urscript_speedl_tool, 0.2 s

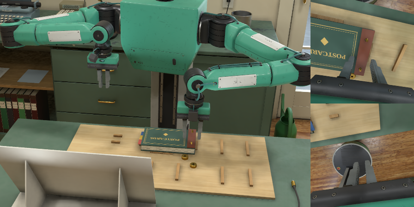R -183 762 1648, 0 100 1, -99 0 11, 15. L 144 857 1439, 0 100 -2, 100 0 -10, 40. Base. Camera 915, 1 45 89, 100 -2 0

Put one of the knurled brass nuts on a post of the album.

speedl(in_tool([0.000, 0.000, 0.000, 0.00, 0.00, 0.00]), a=5) # right
rq_move(220) # right
speedl(in_tool([-0.113, 0.011, -0.061, -0.03, 0.02, -0.98]), a=5) # left
rq_move(163) # left
set_base([0.000, 0.000, 0.00])
